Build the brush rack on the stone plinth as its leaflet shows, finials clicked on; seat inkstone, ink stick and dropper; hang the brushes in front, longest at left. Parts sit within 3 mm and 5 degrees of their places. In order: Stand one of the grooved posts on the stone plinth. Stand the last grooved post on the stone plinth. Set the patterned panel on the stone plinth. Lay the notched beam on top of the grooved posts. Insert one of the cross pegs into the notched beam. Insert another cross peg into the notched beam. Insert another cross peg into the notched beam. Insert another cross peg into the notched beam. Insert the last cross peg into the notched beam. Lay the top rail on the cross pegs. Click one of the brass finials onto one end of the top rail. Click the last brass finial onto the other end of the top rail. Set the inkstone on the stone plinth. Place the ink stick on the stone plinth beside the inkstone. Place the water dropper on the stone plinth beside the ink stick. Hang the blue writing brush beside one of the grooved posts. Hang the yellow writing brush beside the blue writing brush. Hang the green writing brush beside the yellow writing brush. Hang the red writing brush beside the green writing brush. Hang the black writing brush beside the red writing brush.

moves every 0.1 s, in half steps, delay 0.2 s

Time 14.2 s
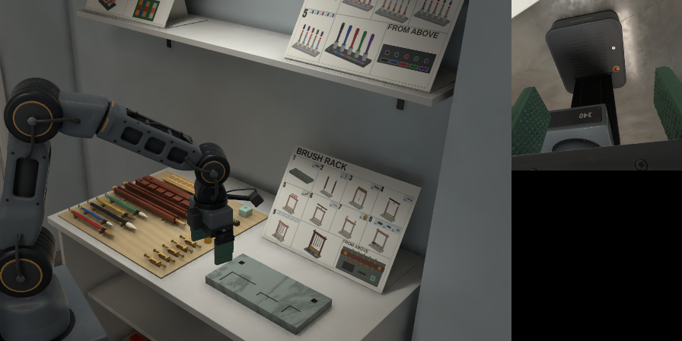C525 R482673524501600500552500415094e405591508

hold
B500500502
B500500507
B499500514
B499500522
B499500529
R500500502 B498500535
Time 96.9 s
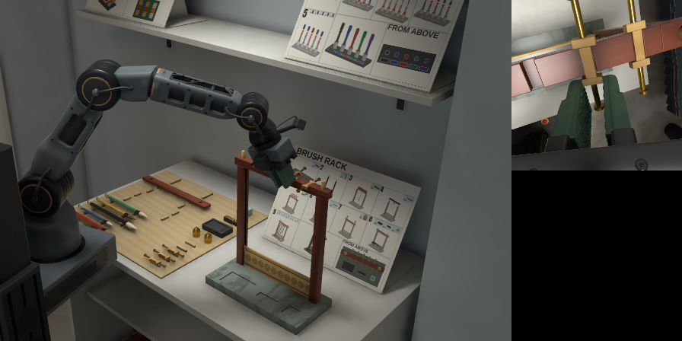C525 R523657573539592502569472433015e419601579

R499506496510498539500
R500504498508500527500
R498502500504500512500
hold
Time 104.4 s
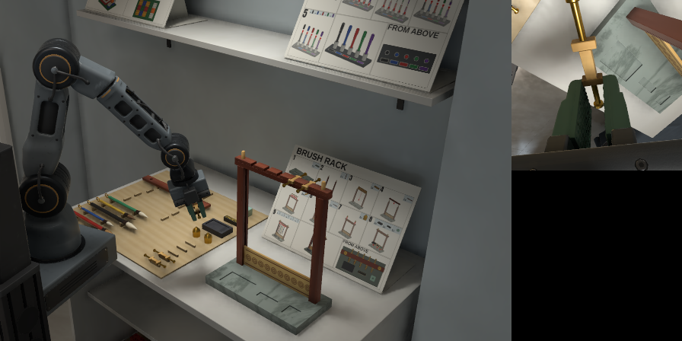C525 R470693597528596508594470518015e393591584

R541418451510536488500
R546418453510536488500
R548418454509536491500
R553420460509534491500
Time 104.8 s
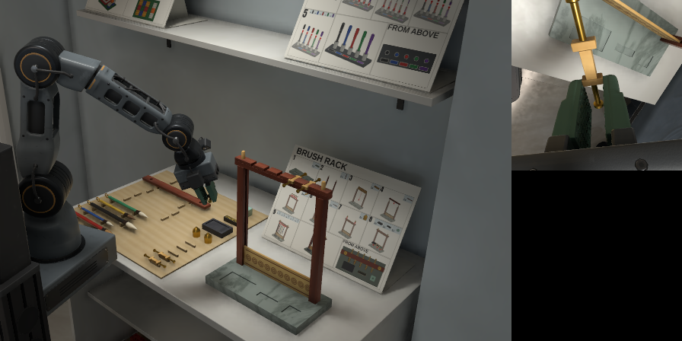C525 R478675587538592506592462491015e385590582

R557422463510534488500
R565432472511536490500
R572440481511536492500
R582454494509536495500
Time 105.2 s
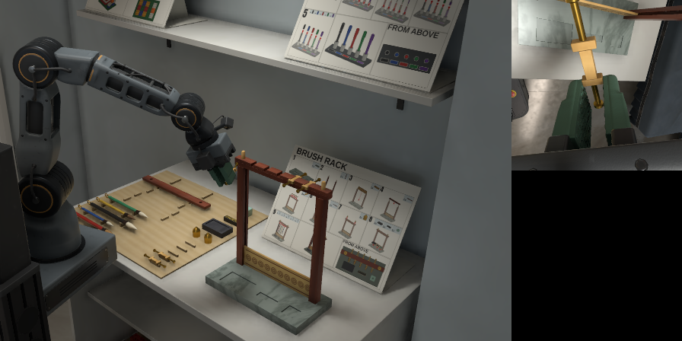C525 R491656577547588501582457461015e387590581

R586470505508536497500
R581494514502534502500
R571512514499532504500
R544526510499520504500
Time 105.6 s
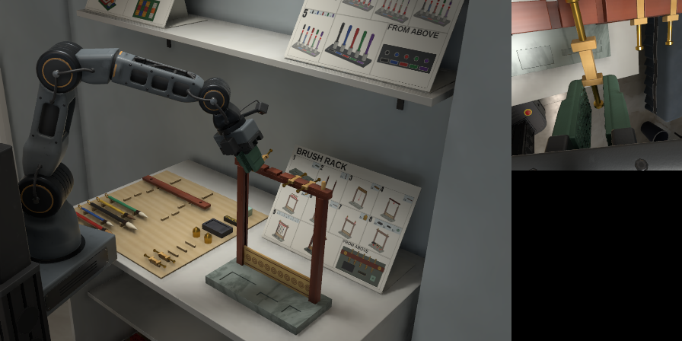C525 R507649577548588495569459441015e397592581

R517530506498508502500
R502518502
R500506500
hold
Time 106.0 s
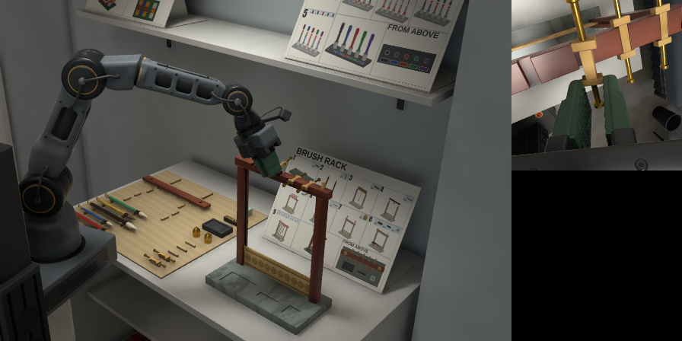C525 R515654579544589488563460433015e409596583

hold
hold
R500504500
R500510500
R500512500
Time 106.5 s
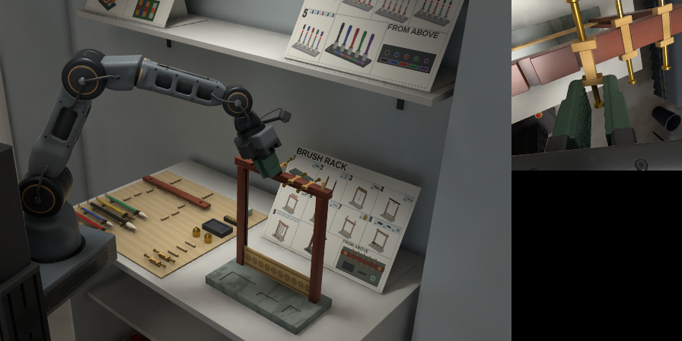C525 R515654579545589488563460433015e410596583

R500510500
R501506504503500504500
R501502506504500512500
R503500506505496523500
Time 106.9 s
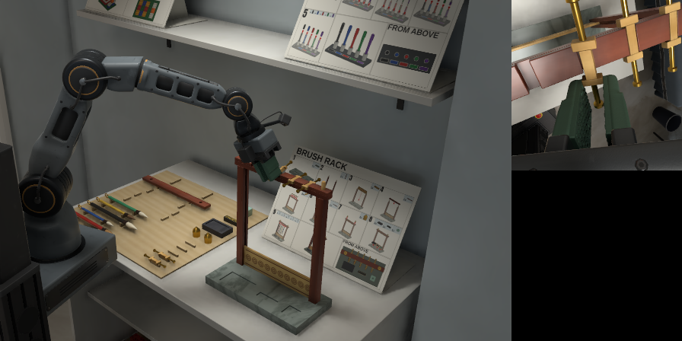C525 R515657579544589489563461433015e410597583

R502502502509494531500
R502502500509496535500
R500504498510496539500
R500504498510498539500
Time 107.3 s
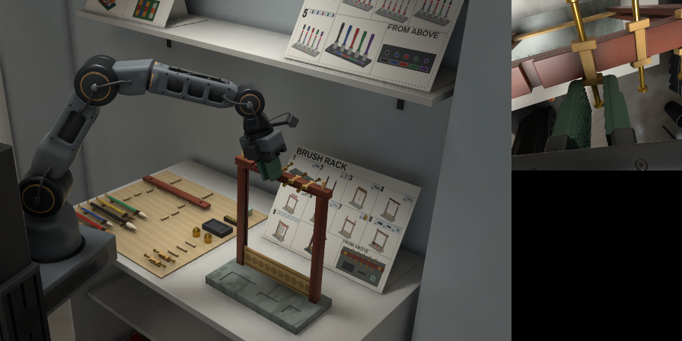C525 R515657580528596494570475433015e416599582

R500506498509498535500
R500504500505500519500
R500502500501500506500
R498500500500500498500
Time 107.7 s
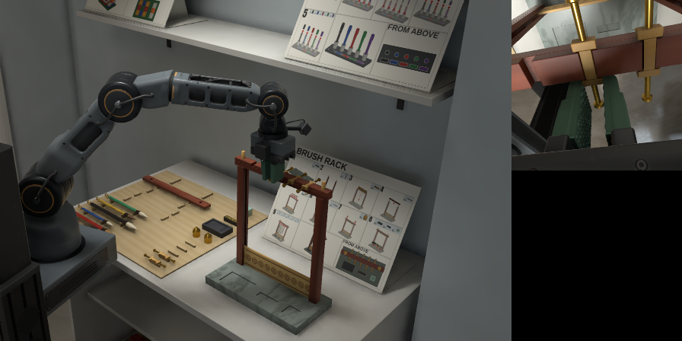C525 R515657579502600501575499434015e429608581

R500500500499500496500
hold
hold
hold
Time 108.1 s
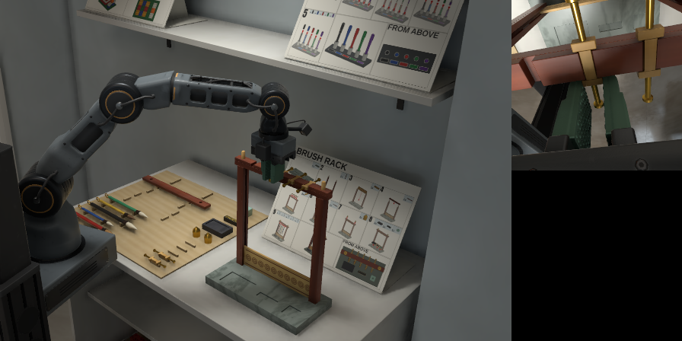C525 R515657579503600501575498434015e429609581

hold
R500500500498500500510
hold
hold
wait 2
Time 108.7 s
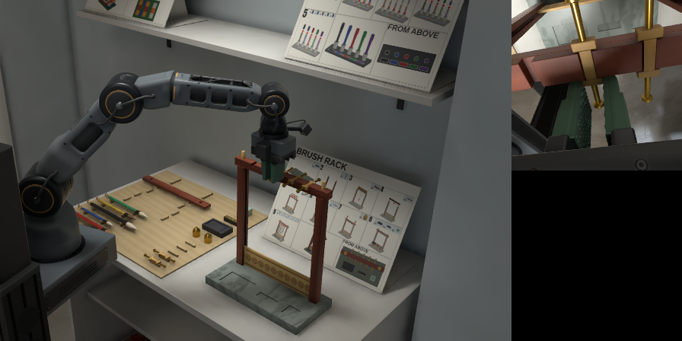C525 R515657579503600500575498434017e429609581

hold
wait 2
R494484503500504498500
R485468506500508498500
R464468513500518498500
